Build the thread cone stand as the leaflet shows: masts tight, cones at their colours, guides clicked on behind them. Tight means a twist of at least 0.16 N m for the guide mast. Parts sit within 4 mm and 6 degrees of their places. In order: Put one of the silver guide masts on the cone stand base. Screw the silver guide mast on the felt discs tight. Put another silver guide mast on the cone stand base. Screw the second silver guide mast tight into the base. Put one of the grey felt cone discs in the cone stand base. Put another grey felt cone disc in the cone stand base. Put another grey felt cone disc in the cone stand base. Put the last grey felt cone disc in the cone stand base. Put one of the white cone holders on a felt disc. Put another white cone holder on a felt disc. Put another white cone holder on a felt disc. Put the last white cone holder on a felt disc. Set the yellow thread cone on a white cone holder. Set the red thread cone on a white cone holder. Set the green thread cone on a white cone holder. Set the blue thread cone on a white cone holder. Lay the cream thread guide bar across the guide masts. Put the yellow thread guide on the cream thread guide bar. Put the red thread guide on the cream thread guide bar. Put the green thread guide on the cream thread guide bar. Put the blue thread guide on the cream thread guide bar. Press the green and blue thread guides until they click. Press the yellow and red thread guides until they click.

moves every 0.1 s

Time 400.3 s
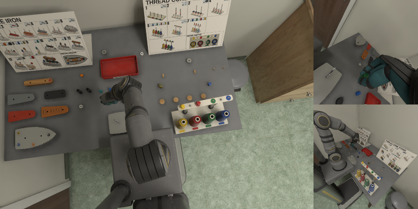C579 R453722296499600500400499496007t513528604i517547605m503548605e496629240

R568488524500519499500
R570488521499519499500
R571489518499519499500
R572490516500519500500
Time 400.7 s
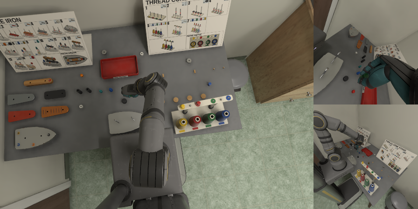C579 R475718303499600500402499518007t513528605i517547605m503548605e497629237

R572490513500519499500
R572491510500518499500
R573491507499518499500
R573492504499518499500t500516495
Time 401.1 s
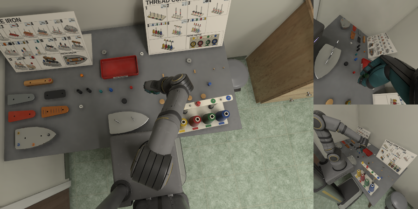C579 R498715307499600500407499538007t513528605i517547605m503548605e498629237

R574492502500519499500
R573492500500519499500
R574493497500520499500
R573494495499520499500
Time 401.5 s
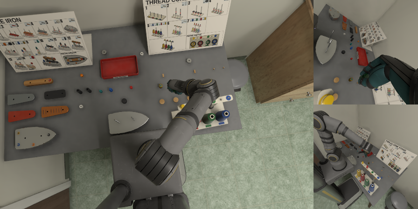C579 R521712307499600501417499556007t512528605i517546605m503549605e501629240

R573495492499521499500
R572496490499521499500
R570498489500523499500
R566500488500524499500
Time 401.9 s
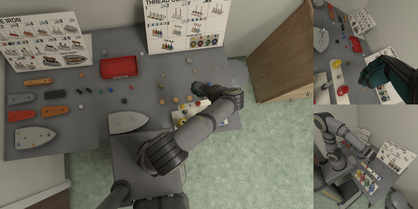C579 R544711304499600500433499575007t512528605i517546605m503549605e507630245

R559503487500524499500
R550506488500524499500
R538512490500522499500
R526518493500518500500
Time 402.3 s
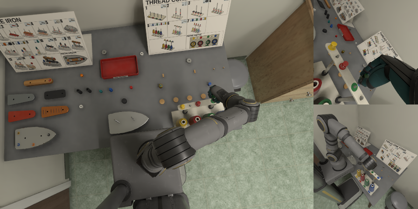C579 R560714300500600501455499589007t511528605i517546605m503549605e512631249

R515519496500513500500
R507514498
hold
hold
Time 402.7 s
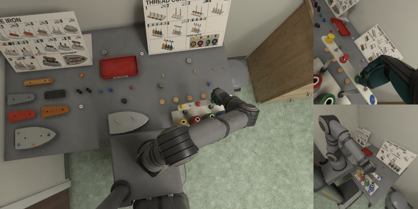C579 R563718299499600501462499593007t511528605i517546605m503549605e514632250

hold
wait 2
Rt501516494i500492496m501492496
hold
R499500501
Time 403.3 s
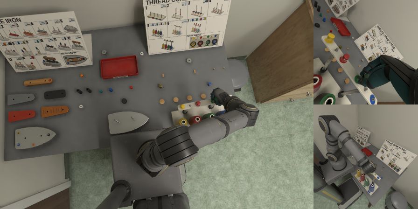C579 R563718299500600501462499593007t511528605i518545605m503549605e514632250

hold
hold
hold
R500500501
R499502501503500500500
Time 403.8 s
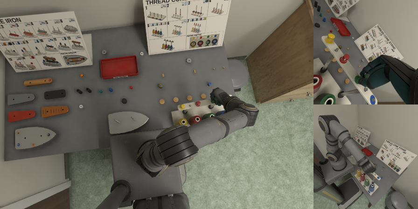C579 R562718299500600501462499593007t511528604i518545604m503549605e513632250

R498504500505500500500
R498506499506500499500
R499507499
R499508500
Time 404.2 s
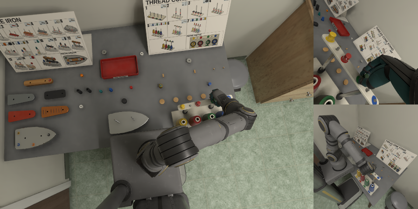C579 R562720299500600506462495592007t511528604i518545604m503549605e514632250

R500507500
hold
hold
hold
hold
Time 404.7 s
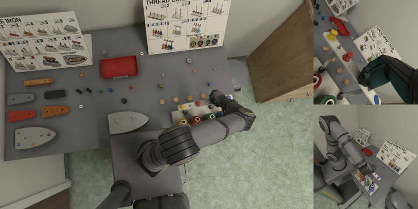C579 R562721299500600506462494592006t511528604i518545604m503549605e514632250

Rt501509498i499496499m501495498
R500499501t500501500i500499500m500499500
Rt500499500i500501500m500501500
Rt500499500i500501500m500502500
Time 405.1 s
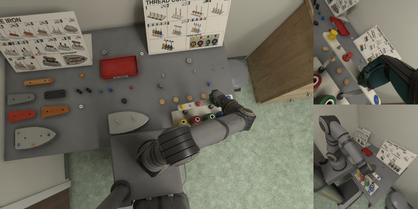C579 R562721299500600506462494592009t511526605i518547605m503550606e514632250

Rt500499499i500502499m500502499
Rt500498500i500502500m500503500
Rt501493500i500510500m500509500
Rt501490500i500514501m500511500
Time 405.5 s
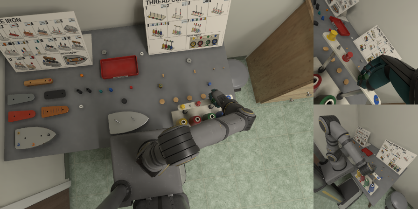C579 R562721299500600506462494592020t512522605i518553605m503556606e514632250

Rt501493500
R500496501m501504500
R500484501500499500500
R502472503500496500500
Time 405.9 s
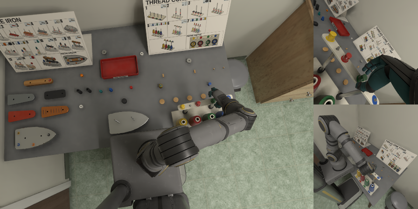C579 R562719299500600507462494592033t512516605i518562605m504562605e514632250

R508470508499490500500
R517474516499483500500
R526484526498478500500
R533493534498476500500
